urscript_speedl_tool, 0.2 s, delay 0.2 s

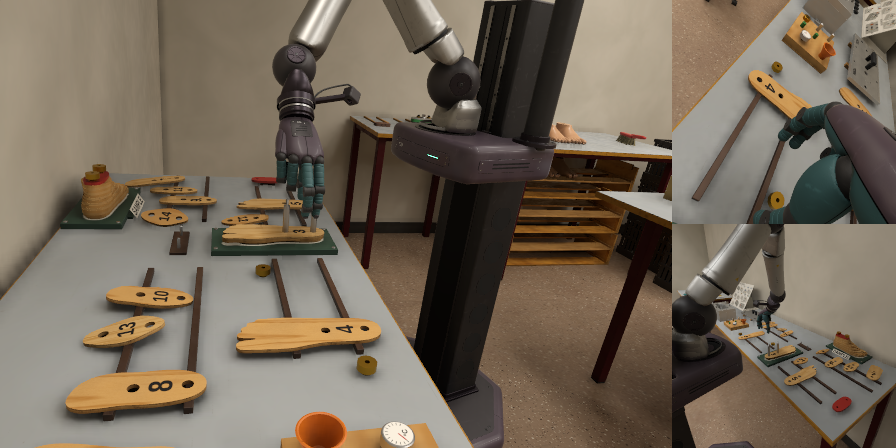R -27 246 744, 1 100 1, 23 0 -97, 72, tips 15 4 124, 24 90 125, 7 90 125, -10 40 66, -21 39 59. Base. Camera 378, 3 35 93, 100 -10 0

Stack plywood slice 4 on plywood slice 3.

speedl(in_tool([0.009, 0.254, 0.061, 0.00, 0.00, 0.00]), a=5)
rq_move(65)
set_thumb([0.000, 0.000, 0.000])
set_index([0.000, 0.000, 0.000])
set_middle([0.000, 0.000, 0.000])
set_ring([0.000, 0.000, 0.000])
set_little([0.000, 0.000, 0.000])
set_base([0.000, 0.000, 0.00])
